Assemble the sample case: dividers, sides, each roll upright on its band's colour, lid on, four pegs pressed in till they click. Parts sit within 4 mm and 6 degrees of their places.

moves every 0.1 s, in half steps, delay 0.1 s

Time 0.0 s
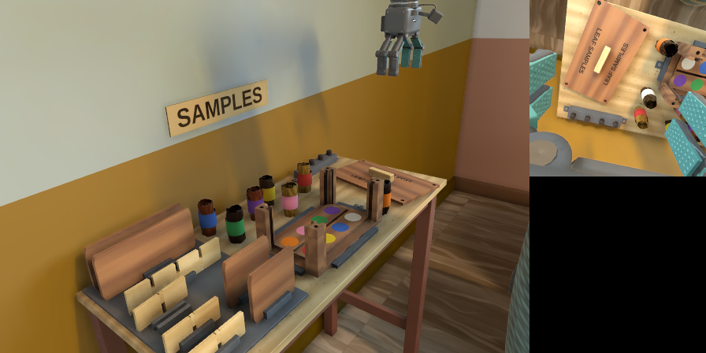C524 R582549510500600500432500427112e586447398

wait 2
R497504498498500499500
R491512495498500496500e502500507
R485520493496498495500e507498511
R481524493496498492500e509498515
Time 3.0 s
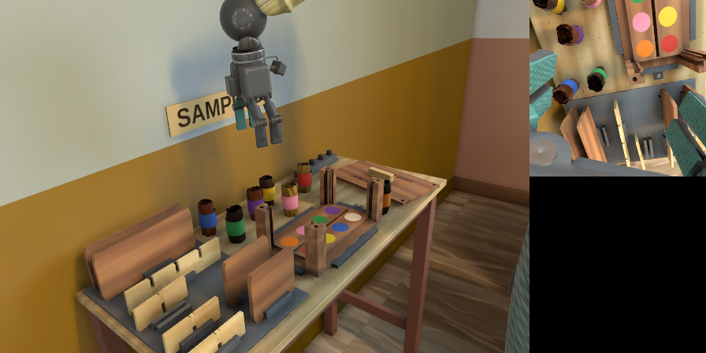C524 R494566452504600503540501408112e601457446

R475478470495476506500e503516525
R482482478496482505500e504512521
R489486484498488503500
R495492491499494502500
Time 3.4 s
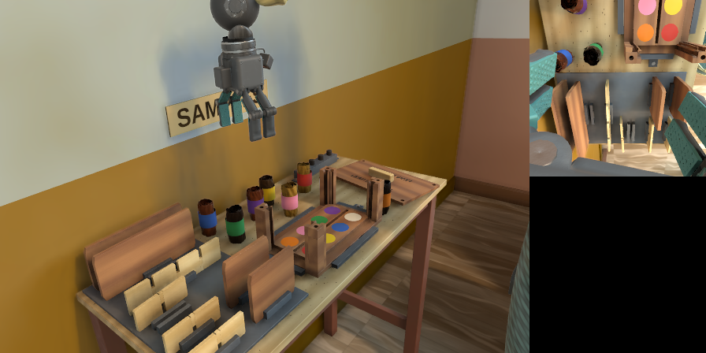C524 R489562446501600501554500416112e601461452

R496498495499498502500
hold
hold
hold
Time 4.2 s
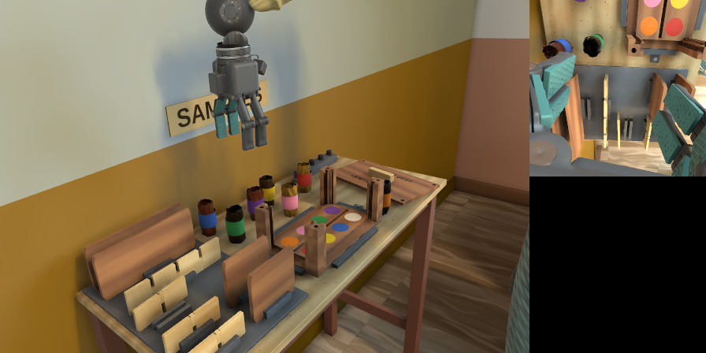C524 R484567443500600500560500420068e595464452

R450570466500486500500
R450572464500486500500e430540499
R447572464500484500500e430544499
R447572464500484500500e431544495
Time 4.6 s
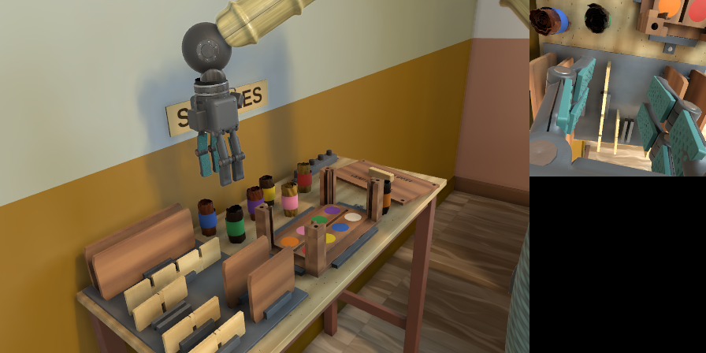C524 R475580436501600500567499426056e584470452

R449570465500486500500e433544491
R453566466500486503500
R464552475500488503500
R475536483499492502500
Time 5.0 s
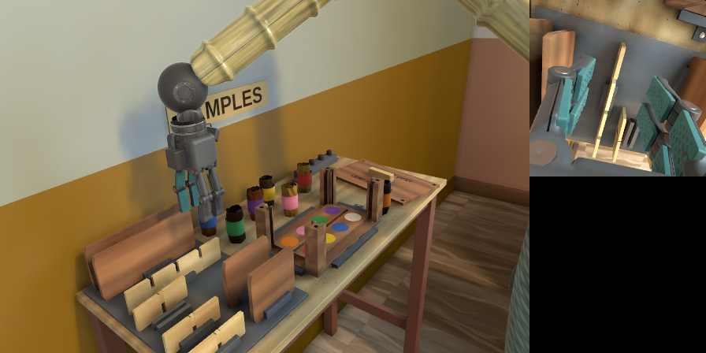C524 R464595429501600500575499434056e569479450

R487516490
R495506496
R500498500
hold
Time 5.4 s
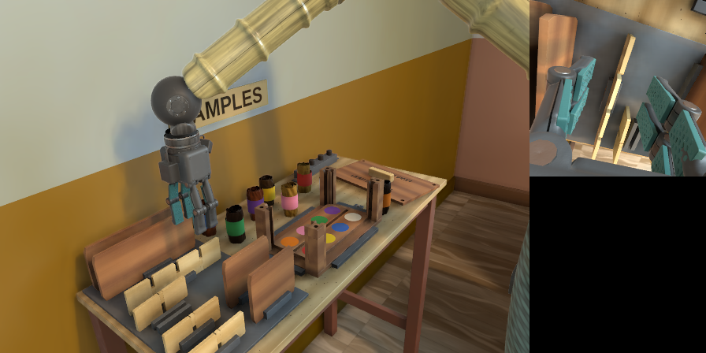C524 R461599427500600499576499435056e565483449

hold
hold
R489508484500500500474
R477518467
R464532449
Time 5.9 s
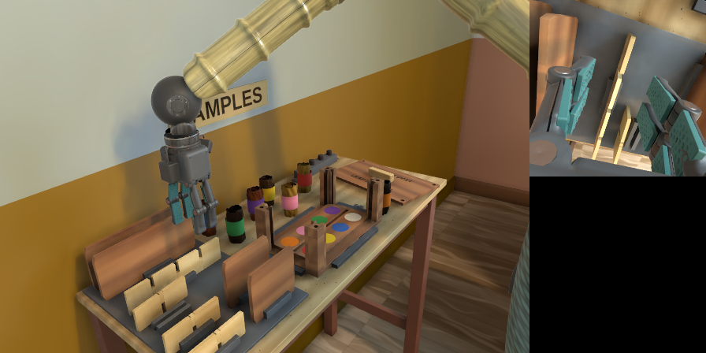C524 R460600426500600499576499435050e562484447

R458542440
R462554448e446536468
R472560461502500501500e454538477
R484556478
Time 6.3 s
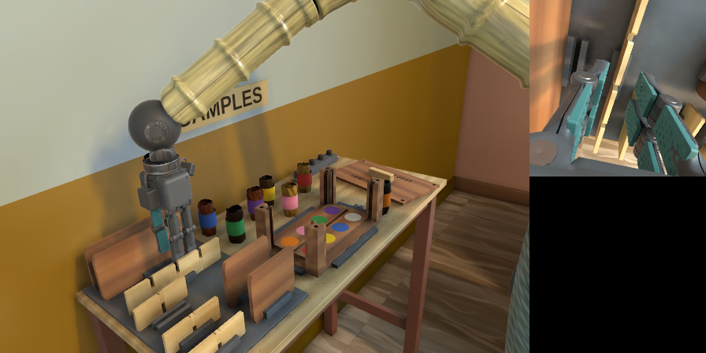C524 R452609415501600500576499435030e551491440

R495546491
R498524499
R500508500
hold
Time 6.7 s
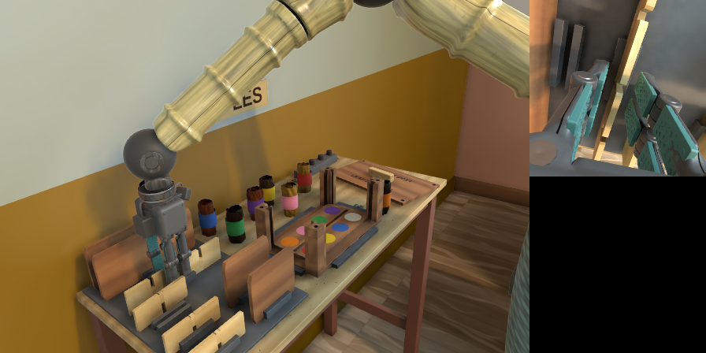C524 R451617413500600500576500435030e548494439

hold
R500500500500500500470
hold
hold
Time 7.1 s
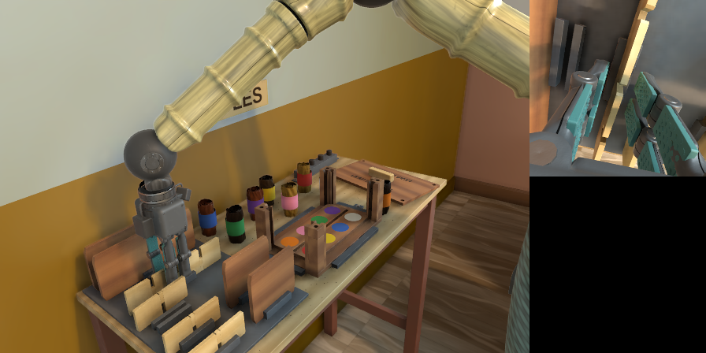C524 R451618413500600500576500435022e548494439

hold
R501496498
R501478498
R500454500
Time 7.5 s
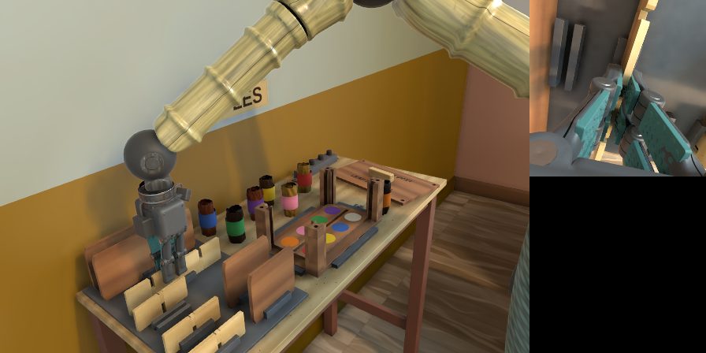C524 R451617412500600500576500435006e548494439

R503428502
R509412505
R527406514e550452514
R546414526e562450525
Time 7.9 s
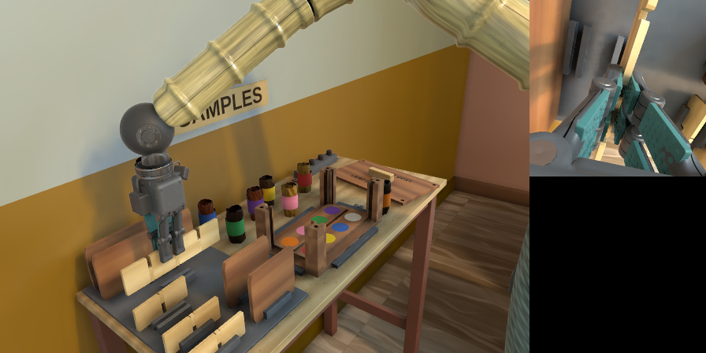C524 R451604413500600500576500435005e554487439

R567434537e573450533
R583456544e579454538
R592478548e581462542
R594490552e581468542
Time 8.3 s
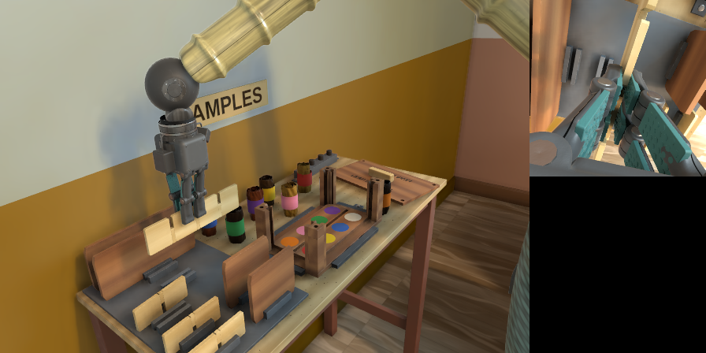C524 R467589421499600500576501435005e573474448

R596496552e582474541
R596496552
R596494552
R595494553
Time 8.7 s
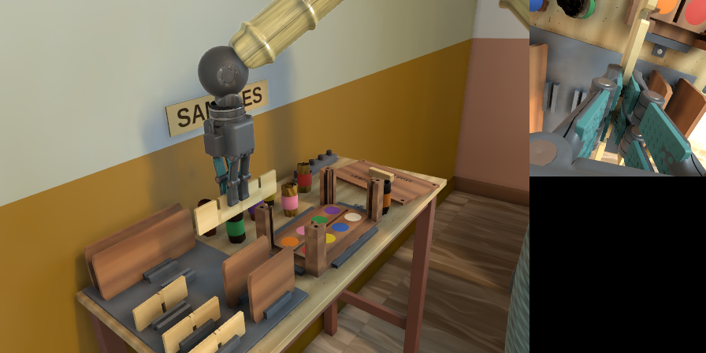C524 R488587432499600500576501435005e592468456

R595496551e587486537
R596498552
R595502551
R592512551
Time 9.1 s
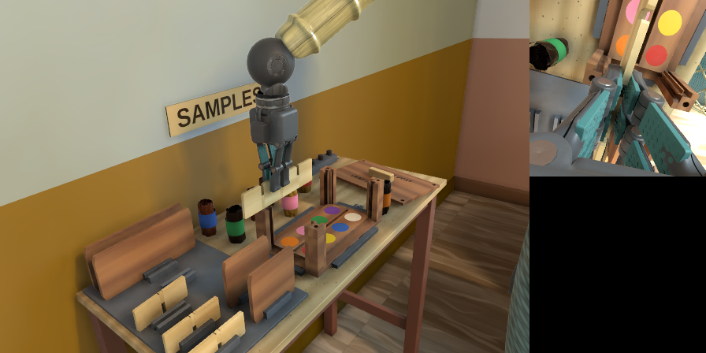C524 R508587444499600500576500435005e612465463

R583536544e562510531
R569562538
R546586526
R523592513
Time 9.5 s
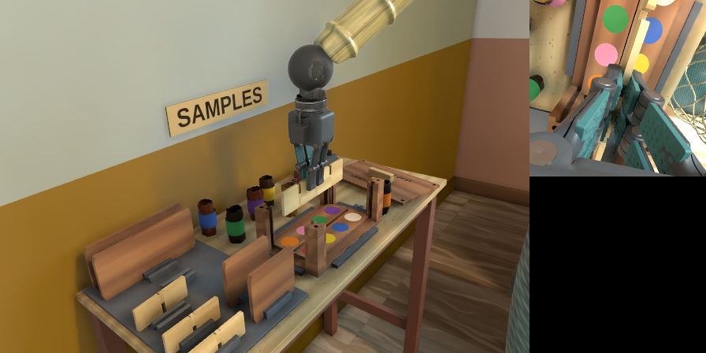C524 R525596453500600500576500435005e620469469

R508578503
R503556500e467520510
R501528498e484512508
Re495504504
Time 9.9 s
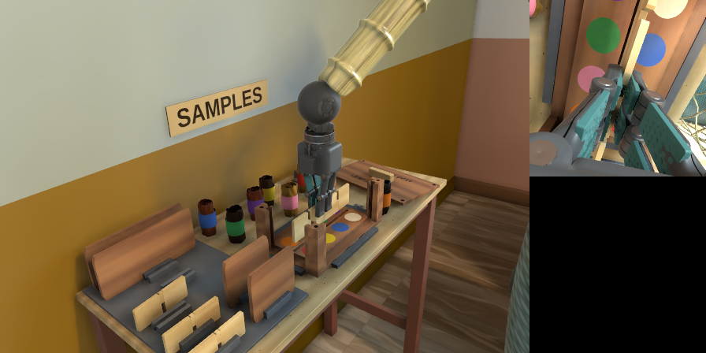C524 R526611454500600500576500435005e614472471

hold
R500498500
hold
R499502502
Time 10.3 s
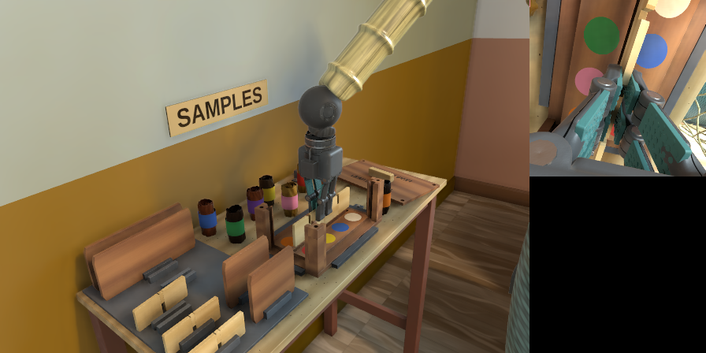C524 R526612454500600500576500435005e613472471

R498504499
R498504499
R497506500
R499508502498498499500
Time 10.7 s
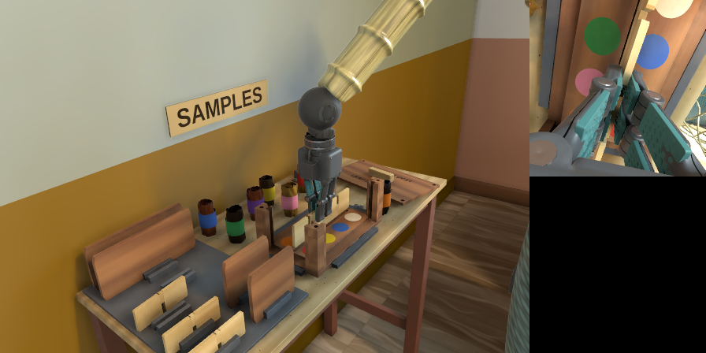C524 R526613454500600500576500435005e612473472

R500508500
R500510500500500500500
R501510498
R500510497
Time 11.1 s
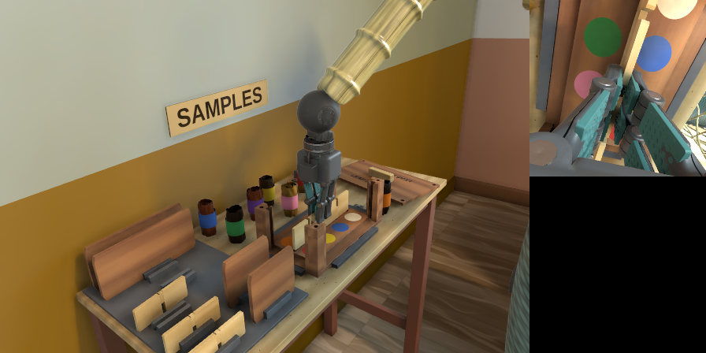C524 R526614454500600500577499436005e611474472

R500510500
R500508500
hold
hold
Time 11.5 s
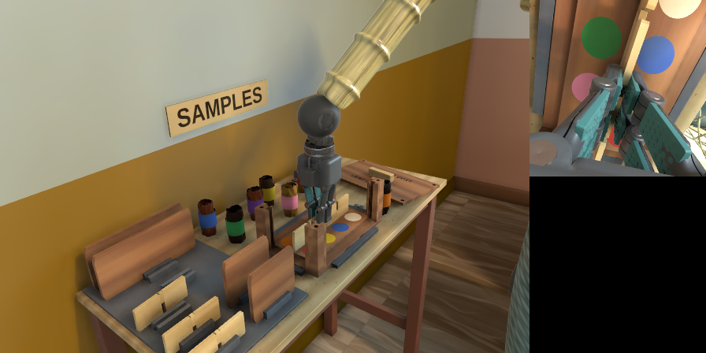C524 R526616454500600500576499436005e610474472

hold
R500500500500500500540
R500500500500500500540
R500498500500500500540
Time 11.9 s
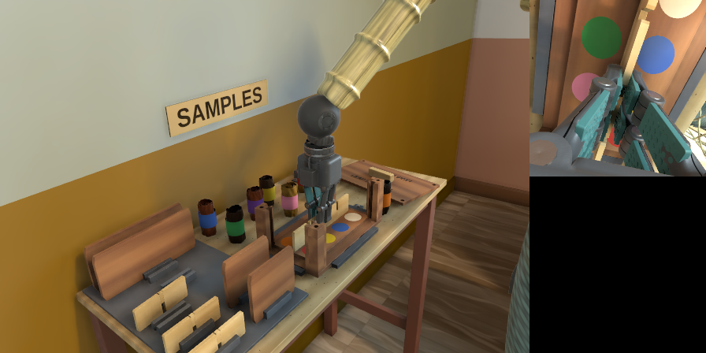C524 R526616454500600500576500435009e610474472

R500498500500500500539
hold
hold
R498496499
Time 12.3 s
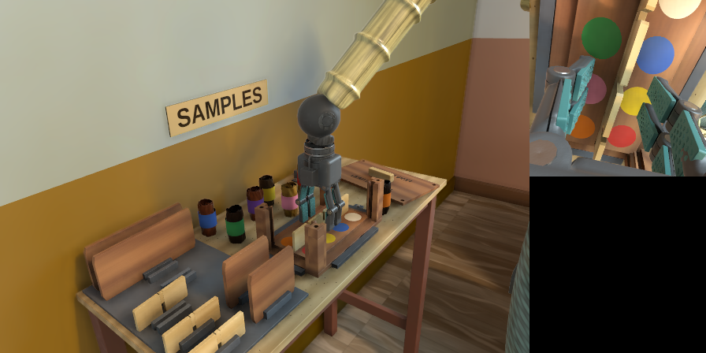C524 R526616454500600500576500436057e610474472

R498480499
R498458499
R496438495
R491426488
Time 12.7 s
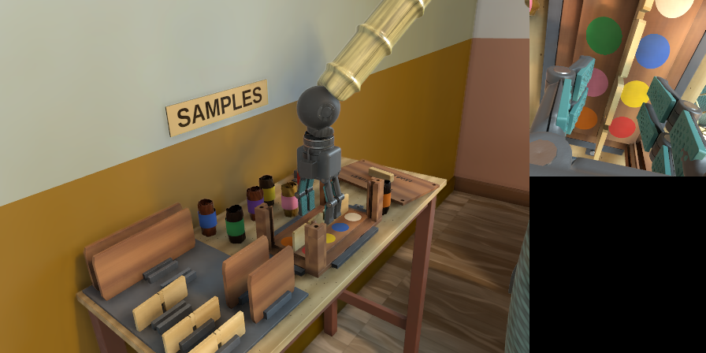C524 R526610454500600500576500435057e613473471

R473428466e512478479
R456440446e482480471
R441466429e450484464
R434486421e428490459
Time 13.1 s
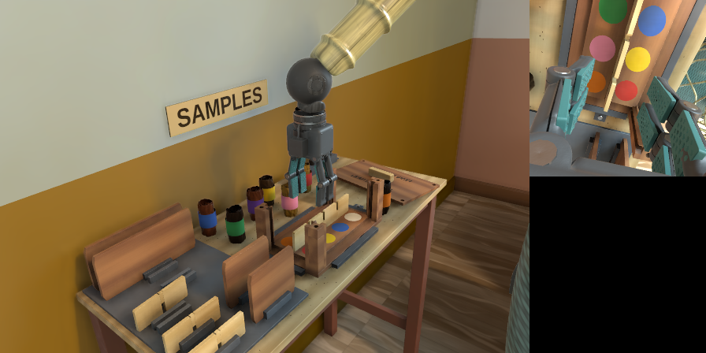C524 R519596445500600500576500436057e615467467

R432502417e421498459
R434508419e419502458
R434510419e420504456
R434510419e420506456
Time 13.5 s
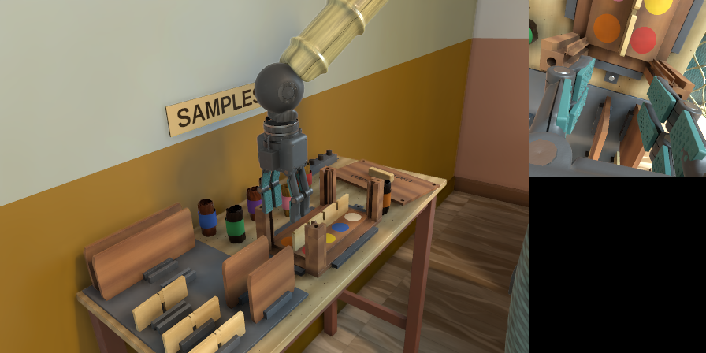C524 R503597426501600500576499436057e594466455

R434510419e424510454
R433508420e427512454
R436510420500498500500e428514452
R434508419e431516449
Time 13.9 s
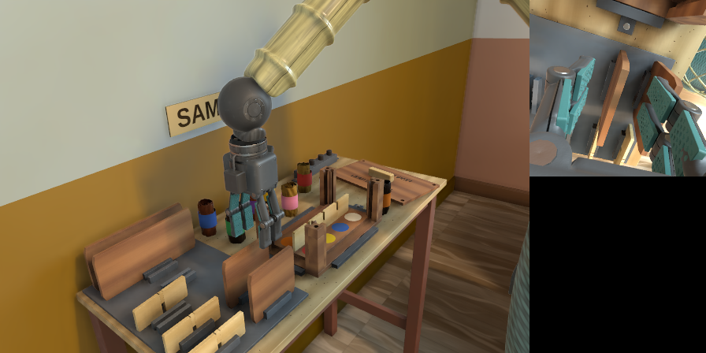C524 R491599411501600500577499436057e582468447

R434510419e432518447
R433510420e435520447
R436512423e436522448
R441518426e442526450
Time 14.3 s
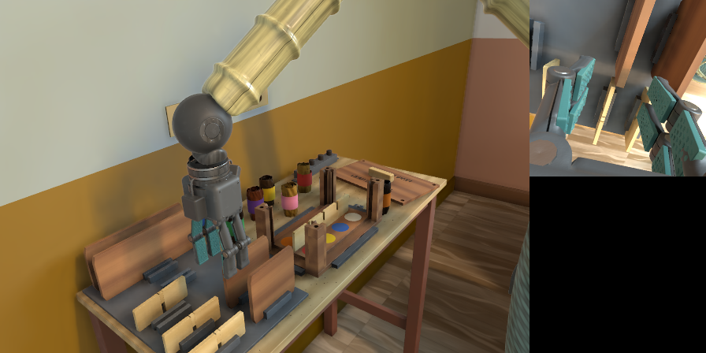C524 R476601393501600500577499436057e566472435

R454522444e454524462
R470524464500500503500e467520474
R487514485e485510491
R498506496e496502499
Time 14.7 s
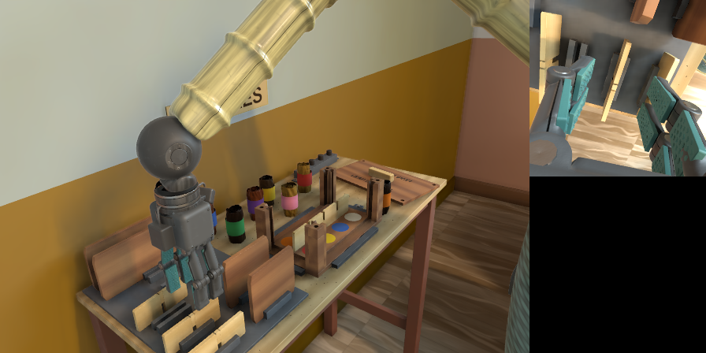C524 R468605383501600501577500436057e556477426

Re502498501
hold
R498502499500500500474
R487508485
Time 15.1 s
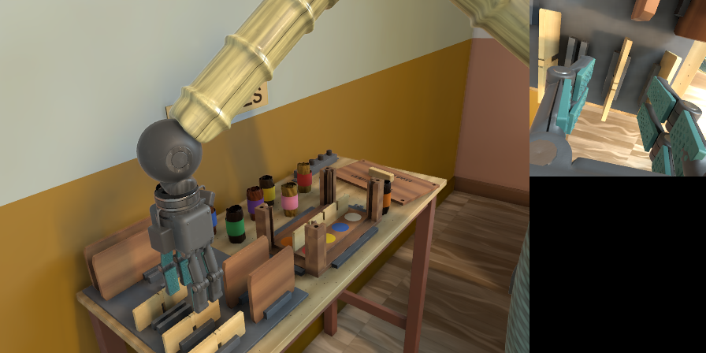C524 R468606382500600500577500436056e555477426

R476518469
R467536461500502500500
R468552463
R478556476
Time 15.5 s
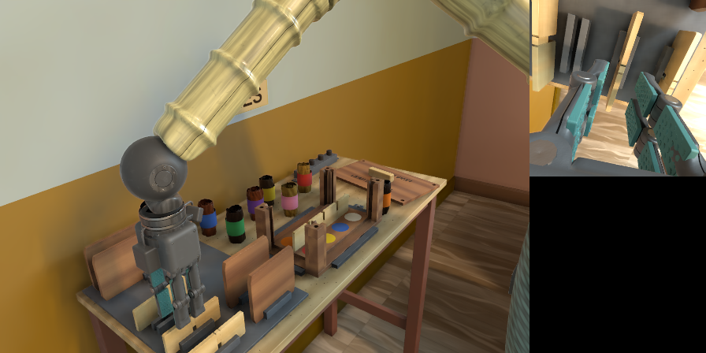C524 R462611376501600500576500436031e550481422

R491546488499500502500
R498526496
hold
hold
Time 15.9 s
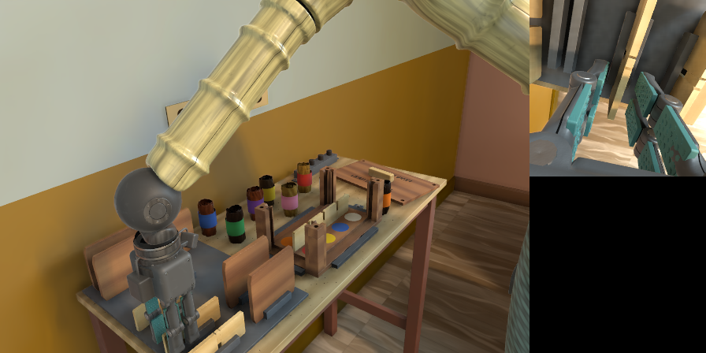C524 R460620374500600500576500435031e544487418

hold
hold
R500500500500500500470
hold
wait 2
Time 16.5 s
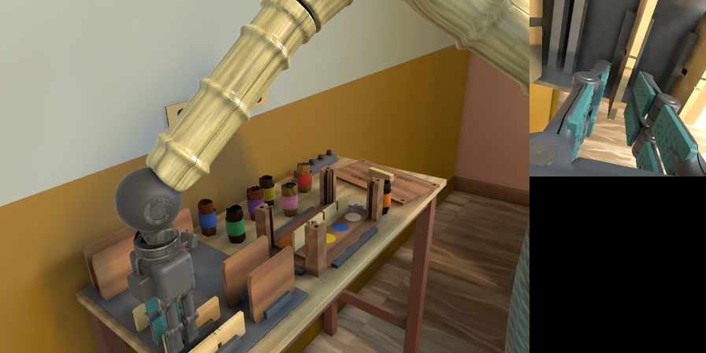C524 R460619374500600500576500435019e544487418

hold
hold
R500496500
R500478500500502500500
R502454501500506500500
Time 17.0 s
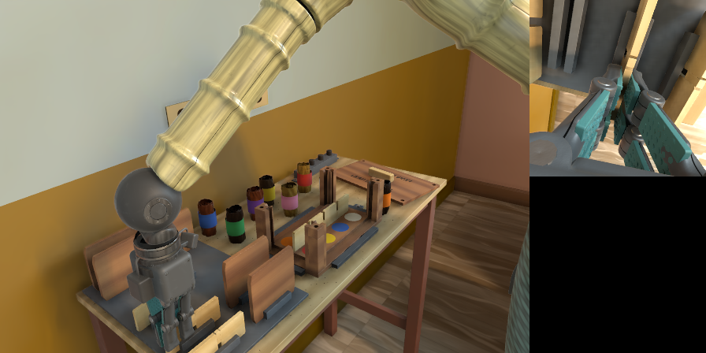C524 R460619374500600500576500435005e544486418

R503430502500516500500
R505418506500528500500e538454497
R512414517500536500500e546450500
R523420533498538499500
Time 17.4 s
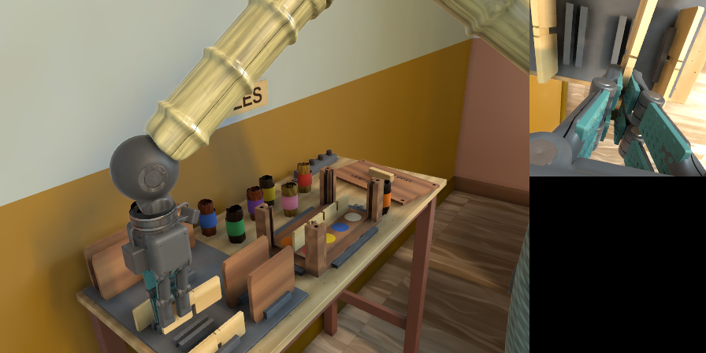C524 R461606374500600500568500427005e550479418

R534436551498536499500
R544454564500536500500
R549474571501538498500
R552486576501538498500
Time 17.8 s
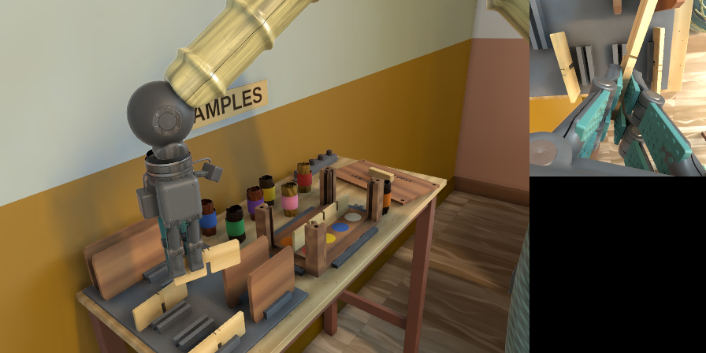C524 R468592384499600499546500411005e562468420

R553494579501536498500
R553496579500536500500
R551496578500536500500e547478524
R551496578501538498500
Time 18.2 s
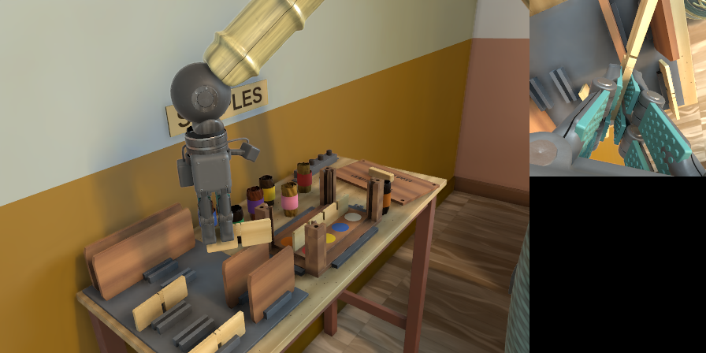C524 R479590401499600500519500402005e573461424

R553498579501538498500
R554496577501536498500
R552496576500536500500
R551496578500538500500
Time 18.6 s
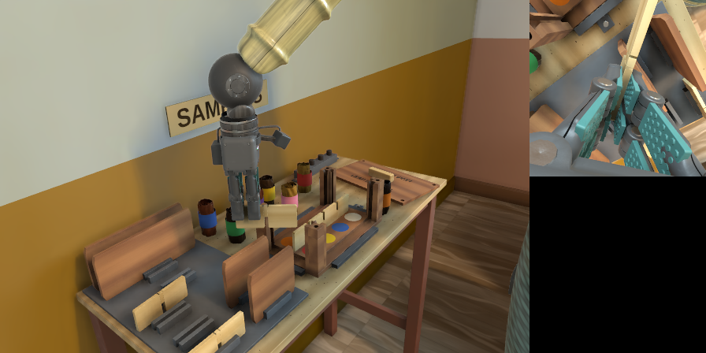C524 R492589420500600500488500401005e586455428

R553498579501538498500e542486515
R552498576501536498500e539488515
R552504576501536498500
R551514575501536498500
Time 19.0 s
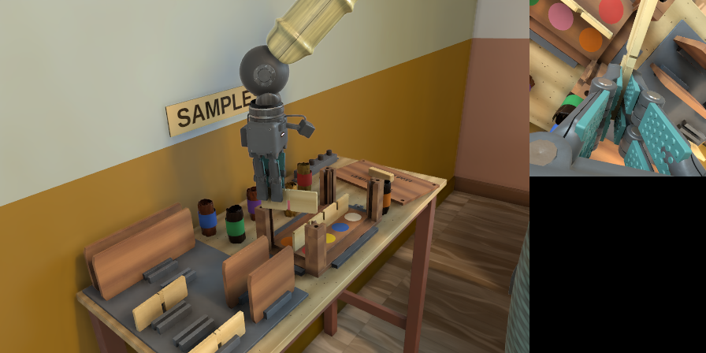C524 R503589437499600499461499408005e595452431

R544536564501536498500
R535556553500536500500
R520560530500526500500
R507550511501516498500
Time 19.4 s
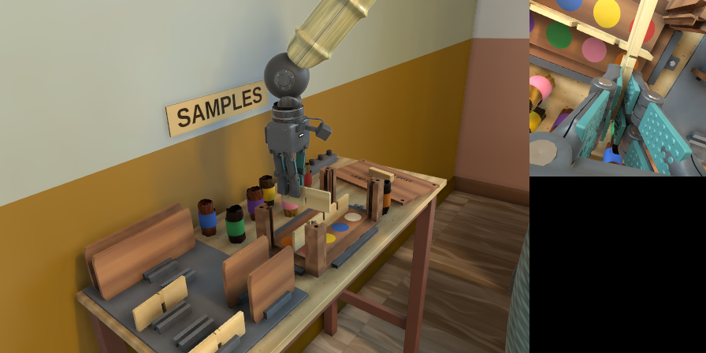C524 R511598450500600499439499421005e593454434

R502528501
R500510497
hold
hold
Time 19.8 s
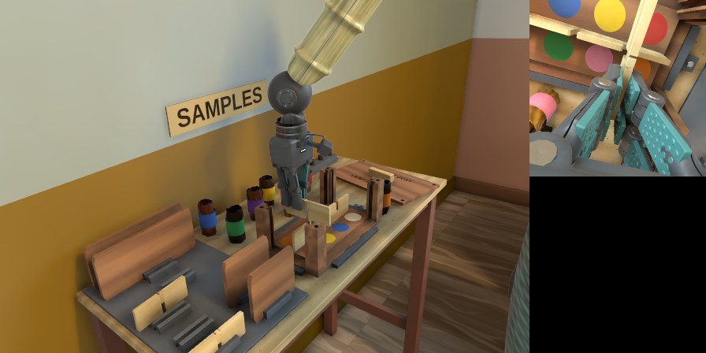C524 R512603450500600500435500424005e590455433

R500510500
R502520501
R502526501
R499526502
